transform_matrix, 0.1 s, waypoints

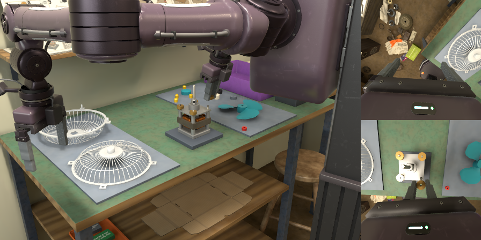R 378 -134 163, 25 -3 -97, -13 -99 0, 23. L 443 462 196, 0 0 -100, 33 -95 0, 110. Base. Camera -218 866 589, 54 -74 -41, -81 -58 -1
right matrix: 0.959 -0.126 0.255 0.378 -0.123 -0.992 -0.029 -0.134 0.256 -0.004 -0.967 0.163; gripper: 0.023
left matrix: 0.945 0.327 0.002 0.443 0.327 -0.945 -0.003 0.462 0.001 0.004 -1.000 0.196; gripper: 0.110
base: 0.000 0.000 0.000

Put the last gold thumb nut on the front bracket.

right matrix: 0.959 -0.126 0.256 0.388 -0.123 -0.992 -0.028 -0.136 0.257 -0.005 -0.966 0.153; gripper: 0.000
left matrix: 0.945 0.326 0.002 0.443 0.326 -0.945 -0.002 0.461 0.001 0.003 -1.000 0.197
